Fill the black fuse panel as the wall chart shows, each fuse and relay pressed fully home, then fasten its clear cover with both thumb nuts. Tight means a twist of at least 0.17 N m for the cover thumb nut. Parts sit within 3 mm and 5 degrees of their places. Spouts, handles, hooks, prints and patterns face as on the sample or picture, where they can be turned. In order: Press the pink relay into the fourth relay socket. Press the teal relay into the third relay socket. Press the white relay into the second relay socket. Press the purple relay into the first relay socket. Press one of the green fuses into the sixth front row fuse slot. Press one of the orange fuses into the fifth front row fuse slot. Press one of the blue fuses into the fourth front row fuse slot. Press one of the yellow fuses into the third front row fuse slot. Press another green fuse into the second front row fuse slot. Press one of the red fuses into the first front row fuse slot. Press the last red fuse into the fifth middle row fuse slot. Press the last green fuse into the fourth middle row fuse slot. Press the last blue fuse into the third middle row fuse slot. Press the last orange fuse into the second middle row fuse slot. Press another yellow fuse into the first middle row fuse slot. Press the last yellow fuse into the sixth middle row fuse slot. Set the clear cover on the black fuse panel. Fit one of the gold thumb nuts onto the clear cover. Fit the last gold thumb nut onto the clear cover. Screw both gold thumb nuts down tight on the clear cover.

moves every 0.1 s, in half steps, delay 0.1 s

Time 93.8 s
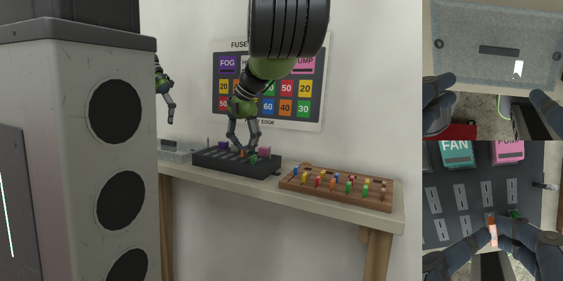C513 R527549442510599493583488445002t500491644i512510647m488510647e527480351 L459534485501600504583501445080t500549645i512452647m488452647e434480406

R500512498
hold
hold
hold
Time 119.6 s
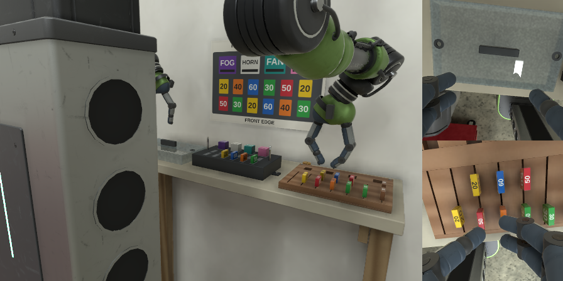C513 R573546406500600500582500443015t500484645i512515647m488515647e522480341 L459533485501600504583501445080t500550645i512452647m488452647e434480406

R533548473
R517540487
R505524495
R500510498
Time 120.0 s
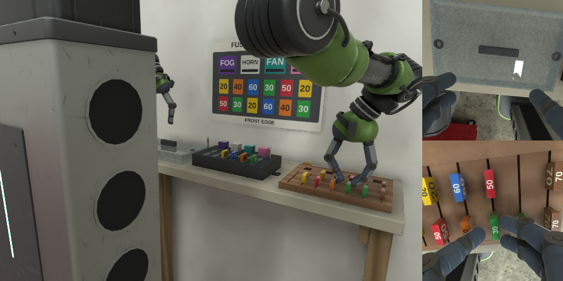C513 R583555399500600500582500443015t500484645i512515647m488515647e526480344 L459533485501600504583501445080t500550645i512452647m488452647e434480406

R498502500500500500500
hold
hold
hold
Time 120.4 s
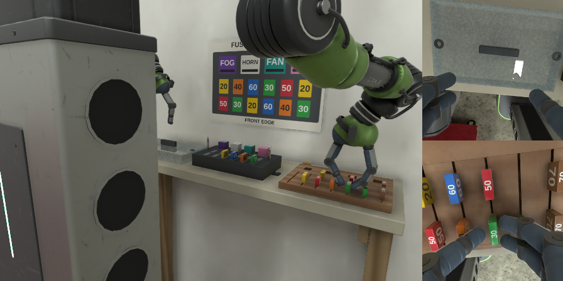C513 R583557399500600500582500443015t500484645i512515647m488515647e526480344 L459533485501600504583501445080t500550645i512452647m488452647e434480406

R500500498t500505500i500495500m500495500
hold
R500500500t500505500i500494500m500495500
R500498500t500505500i500494500m500494500
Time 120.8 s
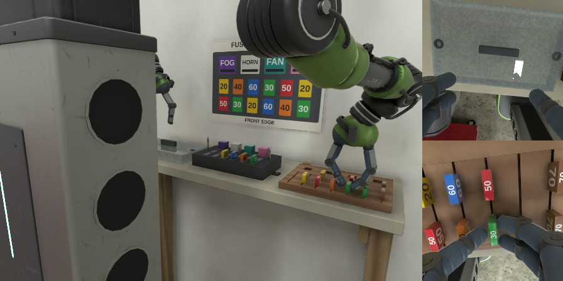C513 R583557399500600500582500443008t500487645i512512647m488512647e526480344 L459533485501600504583501445080t500550645i512452647m488452647e434480406

R500486500t500505498i500495498m500495498
R496470499t500518491i500486493m500486493
R484450509t500528482i500478487m500477487
R466436522t500531479i500475486m500475486
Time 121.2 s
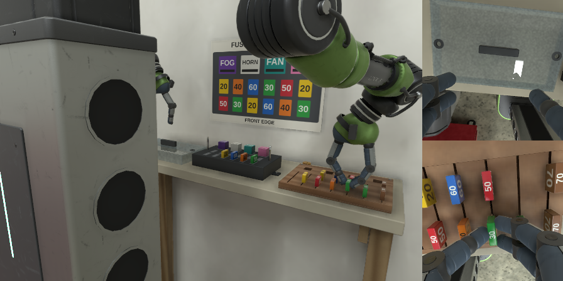C513 R583555399500600500582500443004t500489645i512510647m488510647e526480344 L459533485501600504583501445080t500549645i512452647m488452647e434480406

R438434542i500474486m500474486
R415440558498500498500t500528482
R398450572
R391460576498500498500
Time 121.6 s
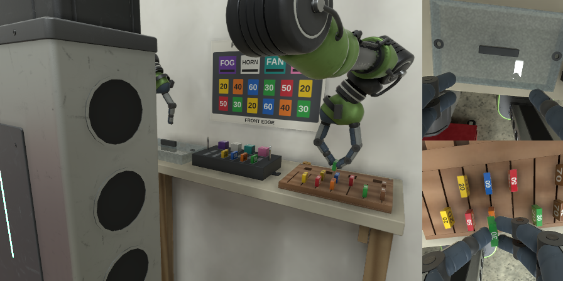C513 R574544405501600499582499443002t500491644i512510646m488510646e522480341 L459533485501600504583501445080t500550645i512452647m488452647e434480406

R389470580499500496500
R389478580499500496500
R386482582499500496500
R386486582498500498500
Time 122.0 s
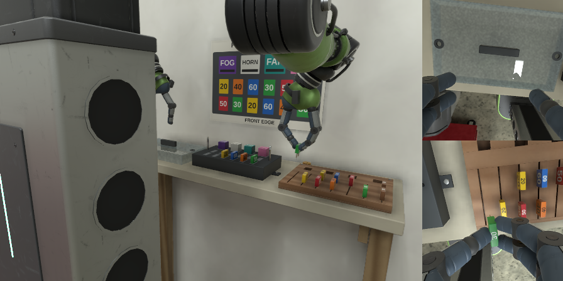C513 R556539419504600497582495443002t500491644i512510646m488510646e522480337 L459533485501600504583501445080t500549645i512452647m488452647e434480406

R386492584498500498500
R386496584499500496500
R386502582497500495500
R386506582
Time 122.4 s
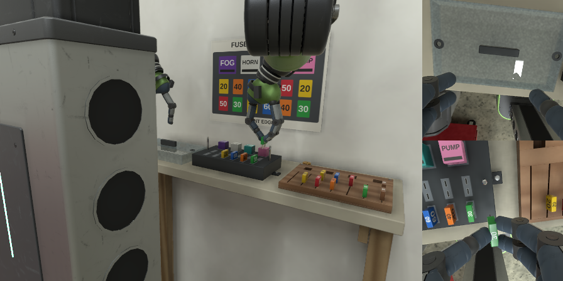C513 R537537433507600496582492443002t500491644i512510646m488510646e526480342 L459533485501600504583501445080t500549645i512452647m488452647e434480406

R386514582498498498500
R391522578
R405534569
R426542554
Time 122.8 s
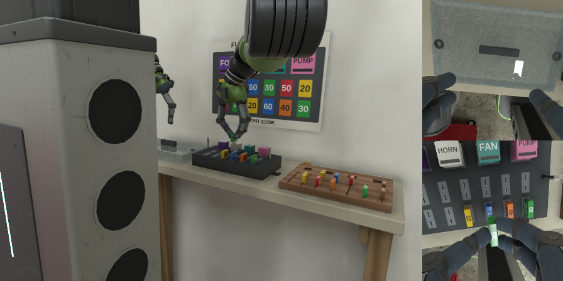C513 R517539447509599494582489444002t500491644i512510646m488510646e527480355 L459534485501600504583501445080t500550645i512452647m488452647e434480406

R454544533
R477540514
R493526503t500527483i500473485m500473485
hold
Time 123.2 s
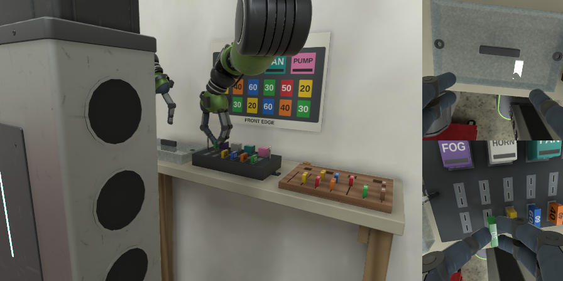C513 R507546455509599494582489444002t500491644i512510646m488510646e525478363 L458534485501600504583501445080t500550645i512452647m488452647e434480406

hold
hold
R500500498500502498500
R498502498498502498500
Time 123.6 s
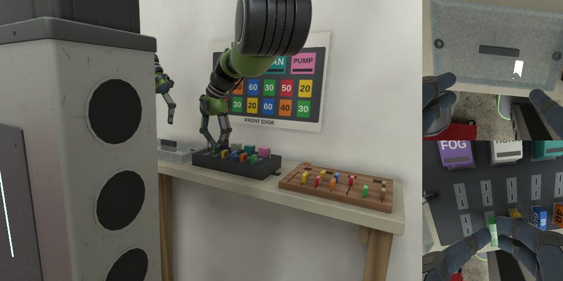C513 R507548455509599494582489444002t500491644i512510646m488510646e525478363 L458534485501600504583501445080t500550645i512452647m488452647e434480406

R498504498
R498508498
R500512498
R500516498
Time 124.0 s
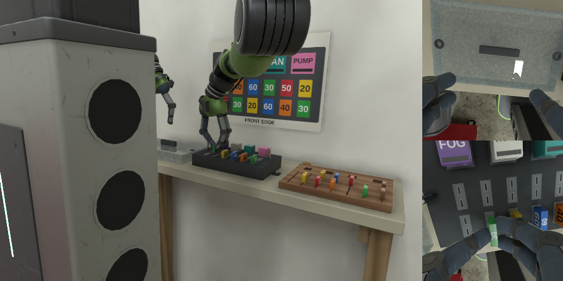C513 R507549455510599493582488444002t500491644i512510646m488510646e525478364 L458534485501600504583501445080t500549645i512452647m488452647e434480406

hold
hold
hold
R501516496
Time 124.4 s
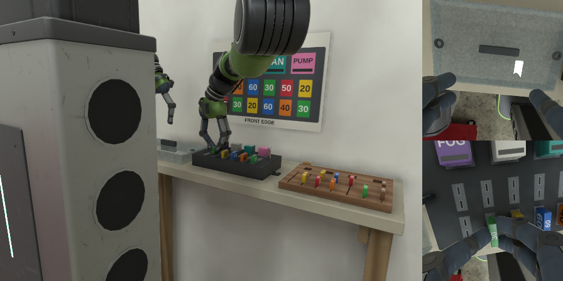C513 R507550455510599493582488444002t500491644i512510646m488510646e525478364 L458533485501600504583501445080t500549645i512452647m488452647e434480406

R501524496
R501526496t500526484i500473484m500472484
R501530496
Rt500528482i500474486m500474486
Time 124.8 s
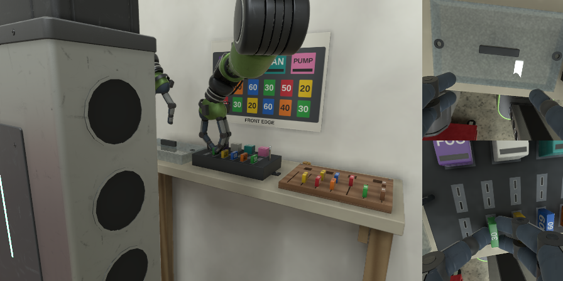C513 R507551455510599493582488444001t500492643i512510646m488510646e525478365 L458533485501600504583501445080t500550645i512452647m488452647e434480407

hold
R503512496
R503502496
hold
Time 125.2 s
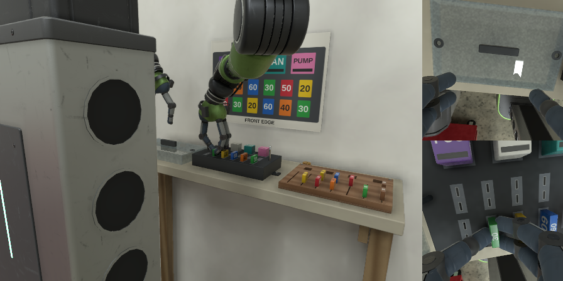C513 R507552455510599494582488444001t500492643i512511646m488511646e525478365 L458533484501600504583501445080t500549645i512452647m488452647e434480407

R503502496
hold
hold
R502500498t500522488i500480491m500480491
Rt500508497i500493498m500493498
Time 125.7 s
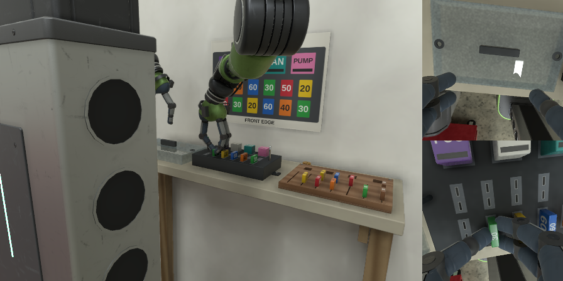C513 R507552455510599493582488444002t500492643i512510646m488511646e525478365 L458533485501600504583501445080t500550645i512452647m488452647e434480406

Rt500499500i500501500m500501500
R502498498t500498500i500502500m500502500
R503486496t500498499i500502499m500502499
R505472493
R522458481
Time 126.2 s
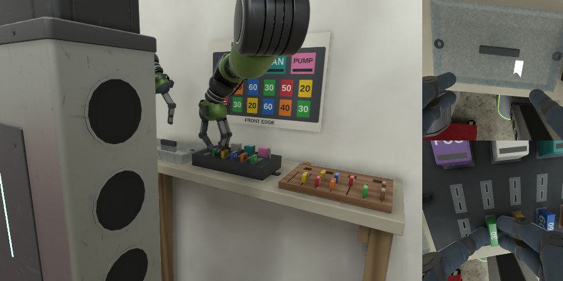C513 R507551455510599493582488444008t500488643i512513646m488513646e525478364 L458534485501600504583501445080t500549645i512452647m488452647e434480406

R543452465
R568456447502500502500t500499501i500502500m500501500
R585464432504500503500t500497502i500502501m500501501
R599476424503498505500t500496502m500501501
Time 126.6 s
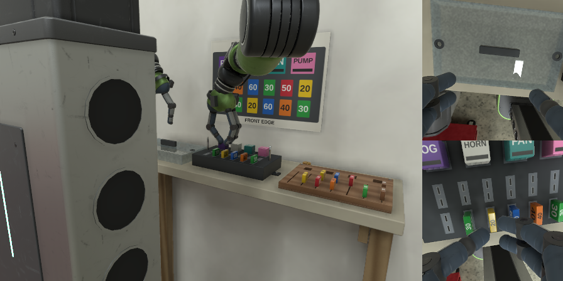C513 R515544449509599494582489443009t500488643i512514646m488514646e526479358 L458534485501600504583501445080t500550645i512452647m488452647e434480406

R603486421503498505500
R606494419503498505500t500498501
R606500419503500505500
R604506419503500505500
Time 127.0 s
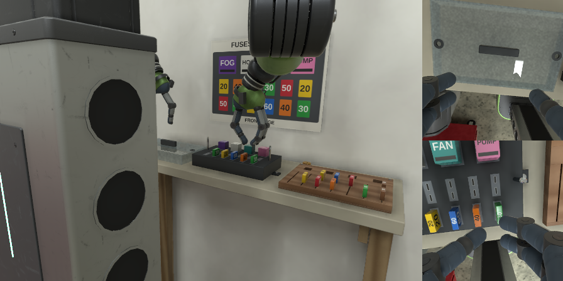C513 R532541436505600497583494444014t500484645i512516647m488515647e527480345 L459533485501600504583501445080t500550645i512452647m488452647e434480406

R604510419501498504500t500499500
R603516421501498504500
R603522421501498504500
R601530424504500503500
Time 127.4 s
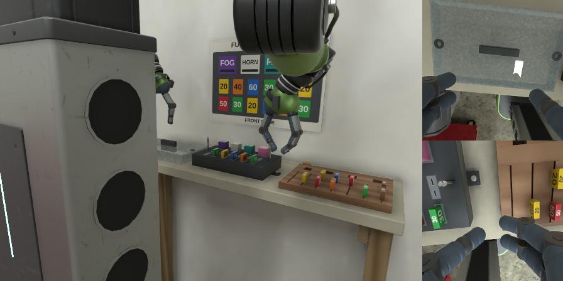C513 R550543423502600499583498444015t500483645i512516647m488515647e523480338 L459533485501600504583501445080t500550645i512452647m488452647e434480406

R596538426502500502500
R580548439
R561552452500500500500
R535550472
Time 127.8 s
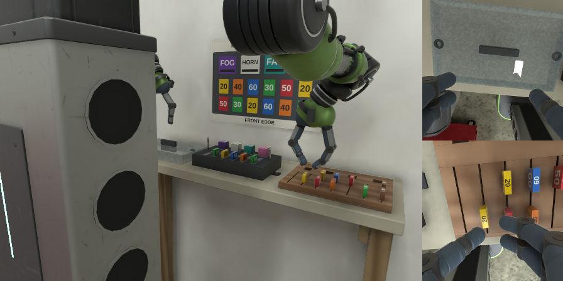C513 R566550411500600500583500444015t500483645i512516647m488515647e522480339 L459533485501600504583501445080t500550645i512452647m488452647e434480406

R517540485
R505526495
hold
hold
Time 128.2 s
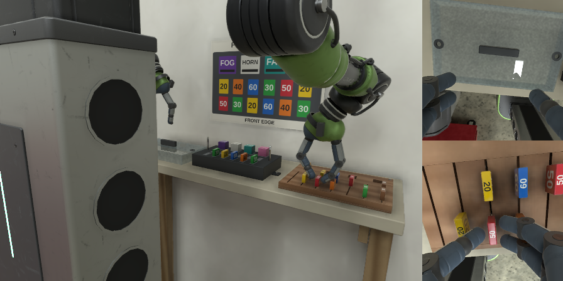C513 R569556408500600500583500445015t500483645i512516647m488515647e523480341 L459533485501600504583501445080t500550645i512452647m488452647e434480406

hold
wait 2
R498500498t500504500i500495500m500495500
hold
R498502498t500504500i500495500m500495500
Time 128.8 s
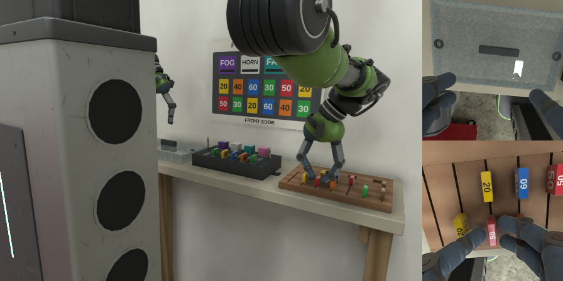C513 R569557408500600500583500445011t500485645i512514647m488513647e523480341 L459533485501600504583501445080t500550645i512452647m488452647e434480406

R498498498t500504500i500494500m500495500
R498488498t500499500i500494500m500494500
R496472499t500506498i500495498m500495498
R487454506t500519490i500486492m500486492
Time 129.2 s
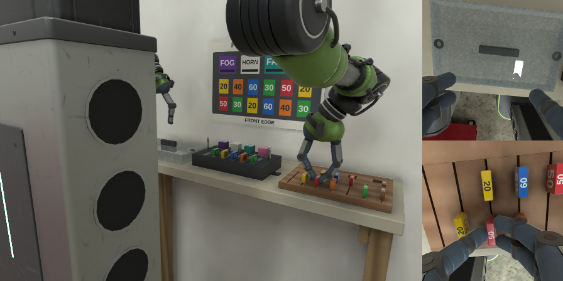C513 R569556408500600500583500444006t500486646i512509648m488509648e523480341 L459533485501600504583501445080t500550645i512452647m488452647e434480406

R473440518t500531481i500479487m500479487
R449436536t500531480i500477486m500476486
R428440552498500500500t500529482i500476487
R409450565498500498500i500475486m500475486
